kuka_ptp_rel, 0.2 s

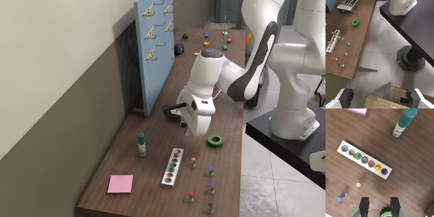R joints 41 0 -48 149 -11 13 -161, 551 -418 129, 30 -8 -95, -28 -96 0, 32. L joints 30 -10 -1 137 48 56 53, 438 46 251, -20 -59 -78, -82 54 -19, 80. Camera 1034 272 782, -41 -72 -56, -85 52 -5

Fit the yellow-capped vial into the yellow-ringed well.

R: PTP_REL {A1 -2.06, A2 -5.86, A3 0.47, A4 1.64, A5 -11.08, A6 3.19, A7 7.86}
